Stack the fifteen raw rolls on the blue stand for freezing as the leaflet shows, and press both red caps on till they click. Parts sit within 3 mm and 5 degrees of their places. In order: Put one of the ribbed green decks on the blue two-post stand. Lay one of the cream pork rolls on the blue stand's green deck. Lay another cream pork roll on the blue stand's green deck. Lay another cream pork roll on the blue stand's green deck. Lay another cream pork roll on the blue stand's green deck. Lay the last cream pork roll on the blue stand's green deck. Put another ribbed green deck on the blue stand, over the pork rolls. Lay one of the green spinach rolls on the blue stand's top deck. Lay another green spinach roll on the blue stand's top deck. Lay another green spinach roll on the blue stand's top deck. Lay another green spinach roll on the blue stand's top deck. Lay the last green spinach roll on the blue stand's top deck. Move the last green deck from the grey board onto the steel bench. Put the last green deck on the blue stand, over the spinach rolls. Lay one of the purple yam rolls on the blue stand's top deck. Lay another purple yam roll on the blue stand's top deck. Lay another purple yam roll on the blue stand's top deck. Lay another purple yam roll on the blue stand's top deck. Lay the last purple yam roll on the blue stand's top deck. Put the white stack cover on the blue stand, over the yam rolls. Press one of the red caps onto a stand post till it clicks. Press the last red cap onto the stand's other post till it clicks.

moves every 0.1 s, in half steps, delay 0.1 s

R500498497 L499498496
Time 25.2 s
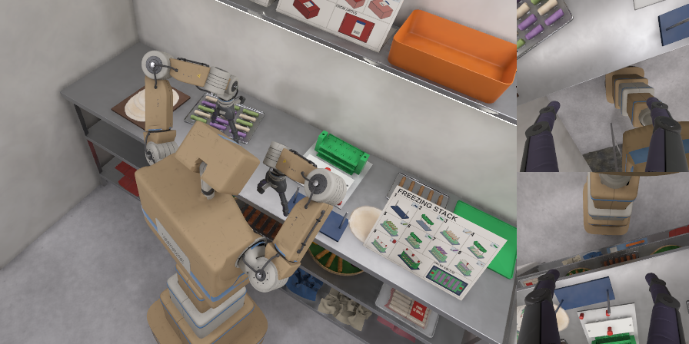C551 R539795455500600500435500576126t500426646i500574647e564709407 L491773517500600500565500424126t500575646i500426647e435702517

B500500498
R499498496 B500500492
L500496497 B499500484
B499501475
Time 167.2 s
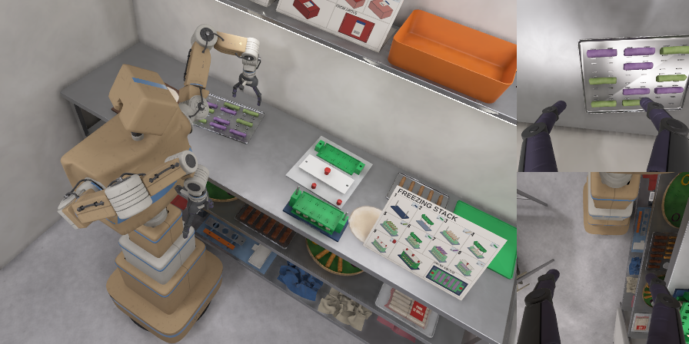C551 R474795430500600500552500585126t500426646i500574647e435709391 L513811612500600500407500537112t500564646i500436647e464723594

hold
hold
hold
L497516498t500496500i500504500
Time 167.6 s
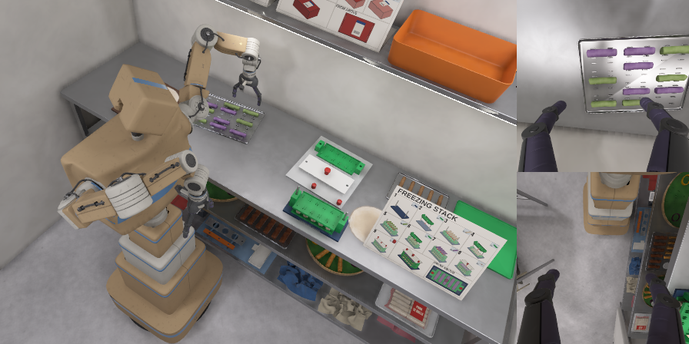C551 R474795430500600500552500585126t500426646i500574647e436709391 L513812612500600500407500537112t500564646i500436647e464723594

L497538498t500496501i500506501
L497564501t500497500i500503500
L497582501t500497501i500505501
L498586499t500500499i500500499
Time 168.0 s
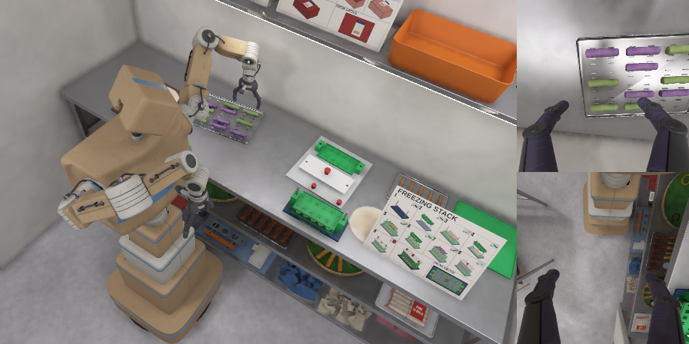C551 R474795430500600500552500585126t500426646i500574647e436709391 L513820612499600500407499537104t500561646i500440647e465727596

L498574499501500498500t500498501i500506501
L497554501t500502500i500499500
L497534501t500501500i500498500
L496518500
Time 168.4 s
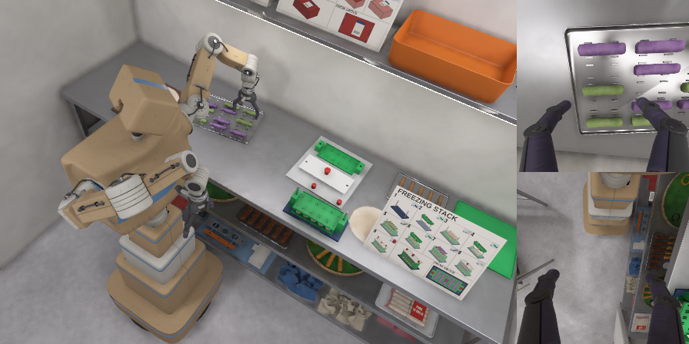C551 R474795430500600500552500585126t500426646i500574647e436709391 L513836612500600500407500537100t500560647i500444647e469736599

L497510498i500498499
L497504498
hold
hold
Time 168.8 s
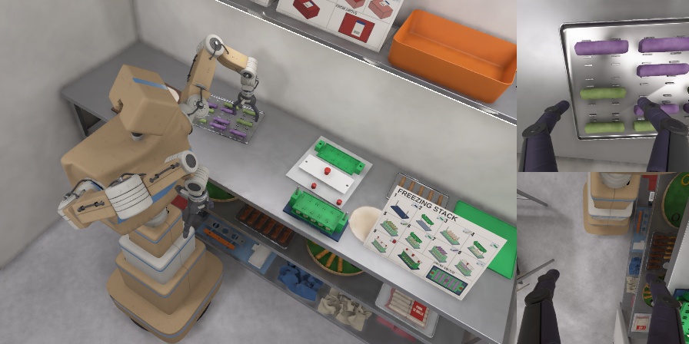C551 R474795430500600500552500585126t500426646i500574647e436709391 L513840612500600500407500537104t500561646i500440647e470737599

L497498501
hold
hold
L497510498t500495500i500504500
L497524498i500506501
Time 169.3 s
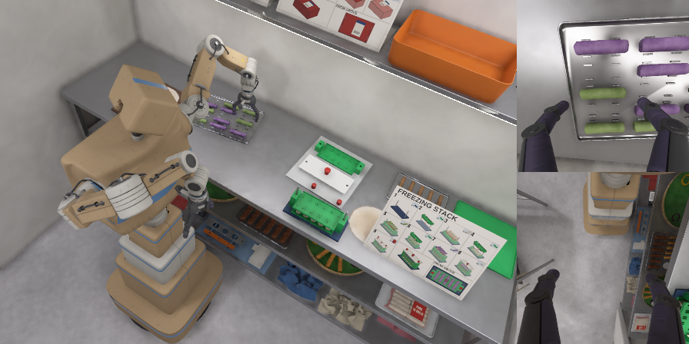C551 R474795430500600500552500585126t500426646i500574647e436709391 L513840613500600500407500537104t500561646i500440646e470738599

L498532499i500504500
L497530501t500498500i500506501
L497524501i500500499
L497516498t500499500i500505500
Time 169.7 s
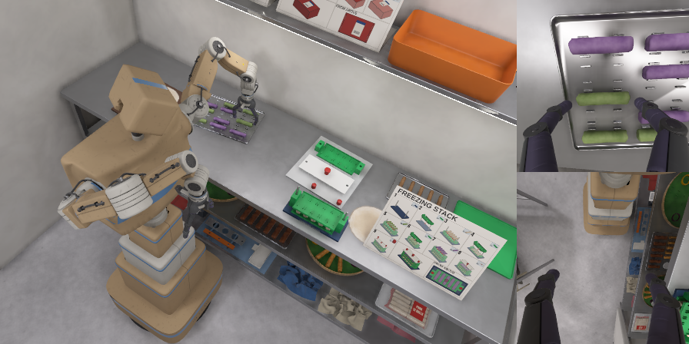C551 R474795430500600500552500585126t500426646i500574647e436709391 L513846613500600500407500537094t500556646i500445647e472741600

L497508498t500500499i500498500
Lt500501500i500498500
Lt500501500
hold
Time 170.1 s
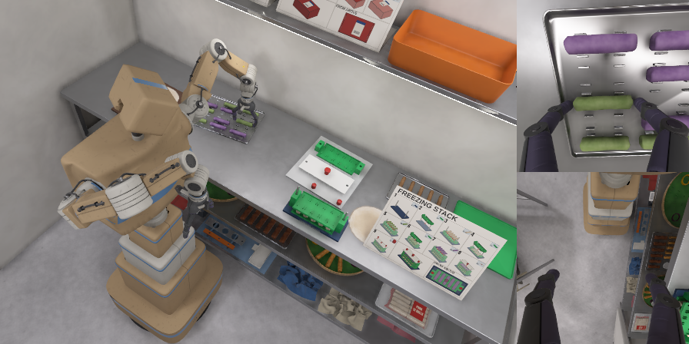C551 R474795430500600500552500585126t500426646i500574647e436709391 L513849612500600500407500537094t500556646i500446647e473742600

Lt500494500i500505500
Li500505500
Li500505500
Li500505500
Lt500500501
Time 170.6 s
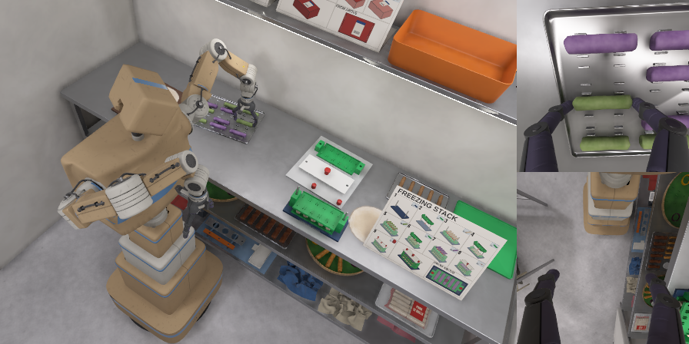C551 R474795430500600500552500585126t500426646i500574647e436709391 L513849612500600500407500537086t500551646i500449647e473742600

Lt500497500i500509500
L498494499t500496500
L498484499t500493500i500509500
L497466501498502499500t500492500
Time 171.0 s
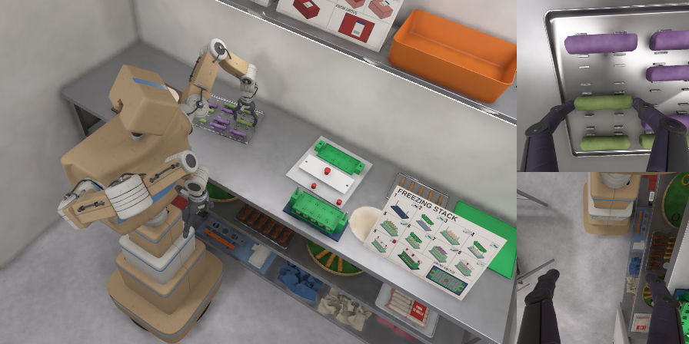C551 R474795430500600500552500585126t500426646i500574647e436709391 L513849612500600500407500537083t500552646i500452647e473742600

L496438500498510499500
L498414496500522500500i500509500
L507400481500538500500
L521400461500550500500
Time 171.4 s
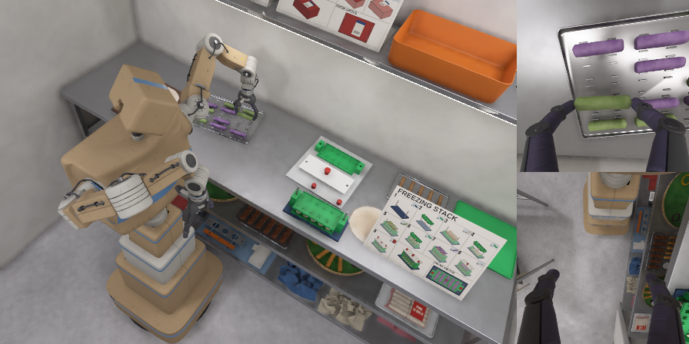C551 R474795430500600500552500585126t500426646i500574647e436709391 L513835612500600500412500547080t500549646i500452647e469736599

L542426434500554500500
L560454410500556500500
L569474397499558502500
L568480394499558502500t500494500i500509500
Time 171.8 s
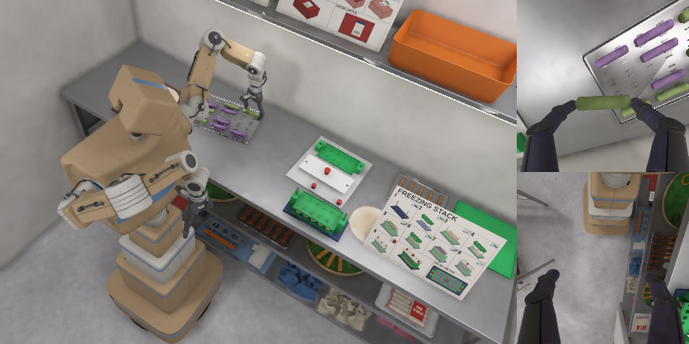C551 R474795430500600500552500585126t500426646i500574647e436709391 L524821597501600501437500578078t500549646i500454647e472727595

L567480396498556499500
L566480397498554499500e578506470
L566480397498554499500e585502460
L568480394498556499500e586500449
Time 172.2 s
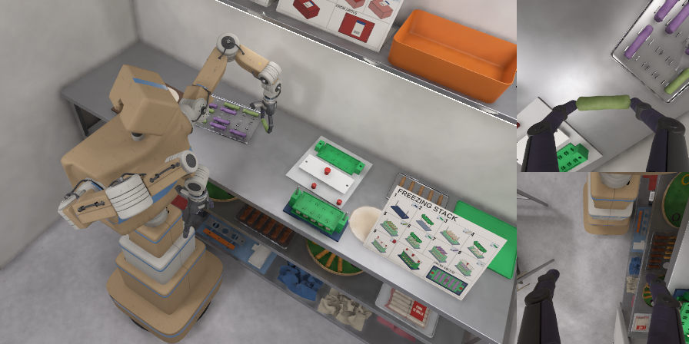C551 R474795430500600500552500585126t500426646i500574647e436709391 L538818576500600501473499596077t500548646i500455647e487728590

L570480395498556499500t500493500e583490435
L569480397498554499500t500495500e577476418
L570478395499556497500i500506500e569466404
L567480396498556496500t500497500i500505500e562474400
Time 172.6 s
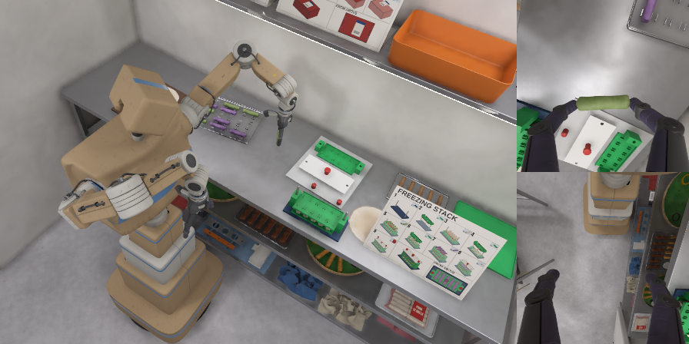C551 R474795430500600500552500585126t500426646i500574647e436709391 L554815554499600501514499599075t500547646i500455647e505725576

L559482405497550498500t500498500i500503500e553488408
L554482418497544498500t500499500i500502500
L539484439498532499500
L523488462499520497500t500499500i500502500
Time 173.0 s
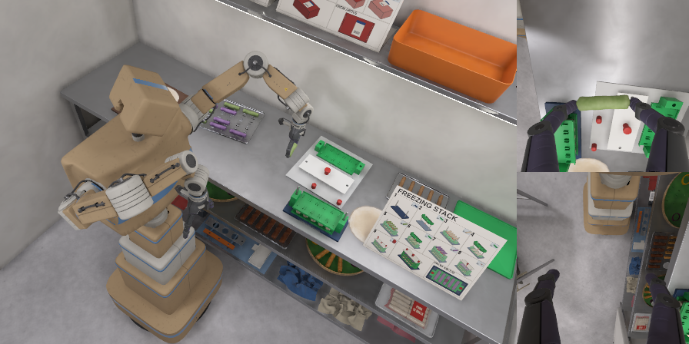C551 R474795430500600500552500585126t500426646i500574647e436709391 L566812535499600500547500588076t500548646i500455647e516721556

L509492482t500499500i500501500
hold
L498496499498500499500
Lt500496500i500505500
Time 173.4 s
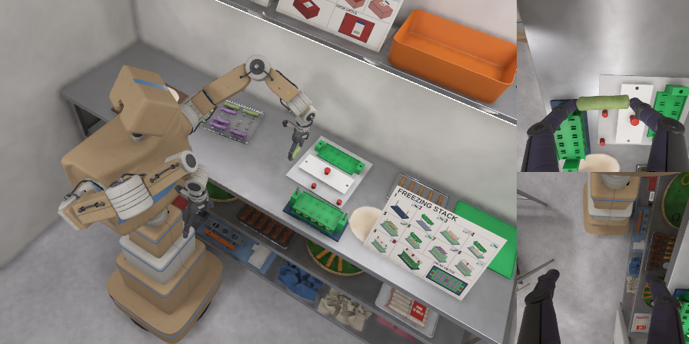C551 R474795430500600500552500585126t500426646i500574647e436709391 L568811531500600500552500586077t500548646i500454647e518721551

Lt500495500i500508500
Lt500494500
Li500508499
L495494501t500496500i500506500
L493494503t500498500i500504500
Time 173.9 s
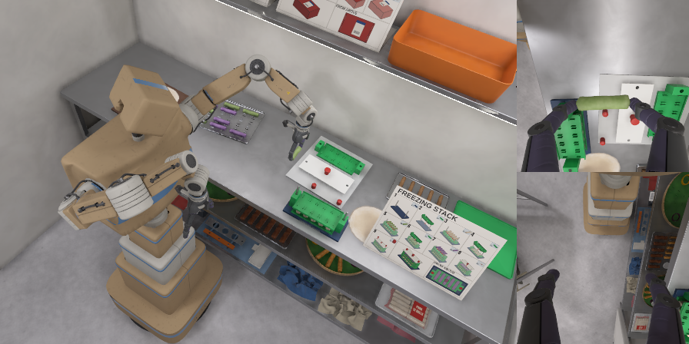C551 R474795430500600500552500585126t500426646i500574647e436709391 L569811531500600500552500585075t500547646i500455647e518721551

Li500503500
Lt500499500i500502500
hold
Lt500499500
Lt500499500i500501500 B501500500
B505498500
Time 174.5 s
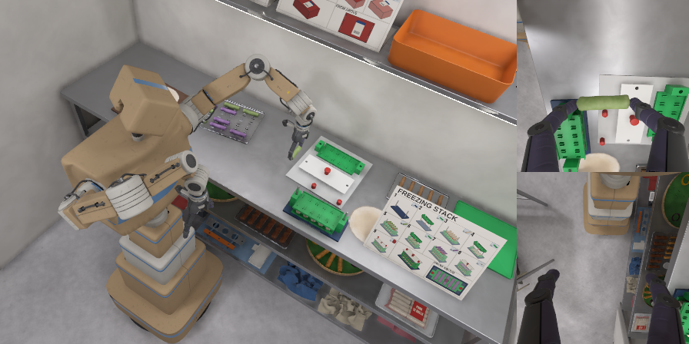C551 R474795430500600500552500585126t500426646i500574647e436709391 L568811532500600500552500586076t500548646i500455647e517721552

Lt500499500 B511494500
Lt500498500i500503500 B518491500
Lt500495500i500506500 B524489499
Lt500494500i500507500 B528487499
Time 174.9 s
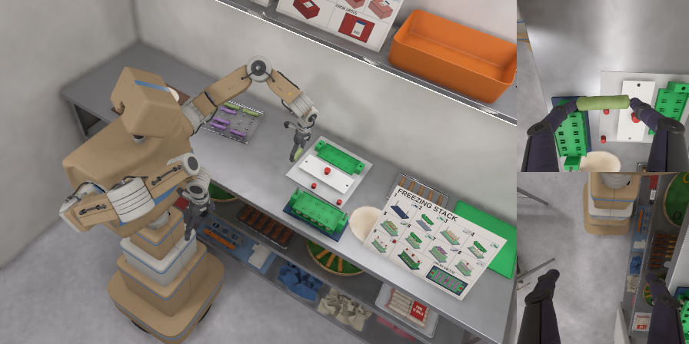C551 R476795426500600500552500586126t500426646i500574647e438709387 L571811528500600499552500586077t500548646i500454647e520721547

Li500508500 B533484500
Lt500496500i500507500 B537482500
Lt500497500i500505500 B541481499
Lt500498500i500504500 B543480499
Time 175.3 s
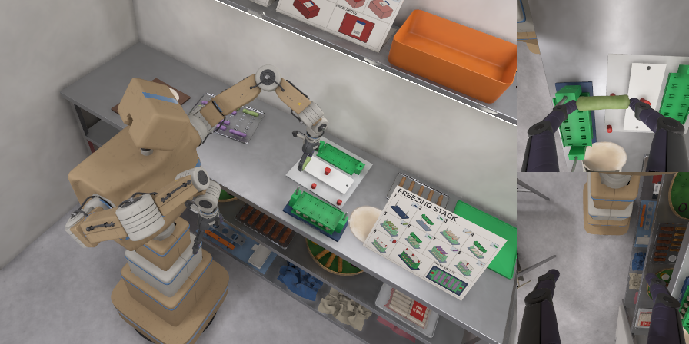C551 R485795413500600500552500585126t500426646i500574647e446709374 L579811515500600500552500585075t500547646i500455647e529721534

Lt500499500i500503500 B545478499
Li500502500 B545478499
Lt500499500 B546479499
Lt500499500 B544480499
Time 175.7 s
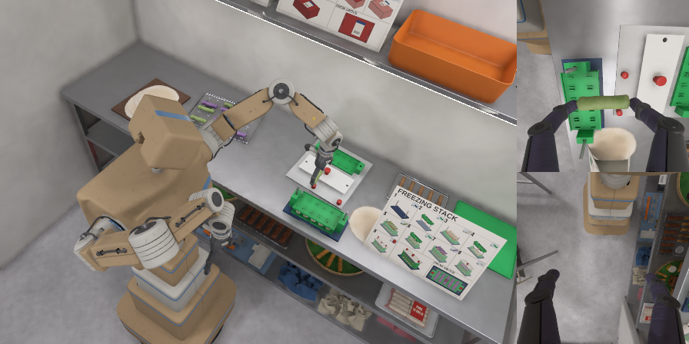C551 R496795396500600500552500585126t500426646i500574647e457709357 L591811497500600500552500585076t500548646i500455647e540721517

Li500501500 B543479499
Li500502500 B540481499
Lt500497500i500503500 B536483499
Lt500495500i500507500 B531485499
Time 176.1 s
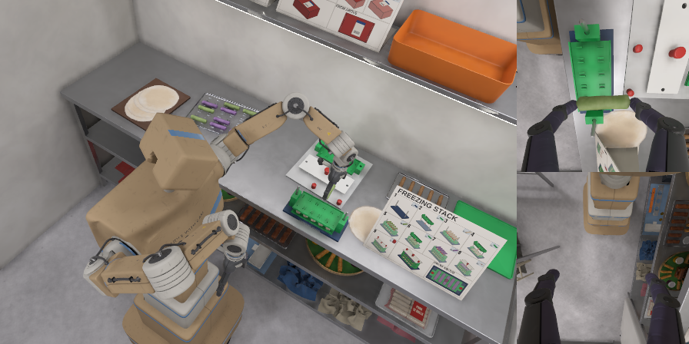C551 R507795379500600500553500585126t500426646i500574647e468709341 L602811480500600500552500585077t500548646i500454647e551721501

Lt500494500i500508499 B526487500
B522490500
Lt500496500i500506500 B516493500
Lt500497500i500504500 B509496500
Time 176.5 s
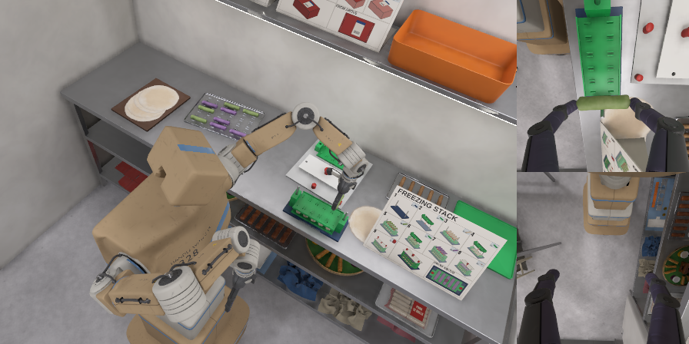C551 R513795368500600500553500585126t500426646i500574647e475708330 L609811469500600500553500585075t500547646i500455647e558721490

Lt500498500i500502500
Lt500499500
Li500502500
Li500502500
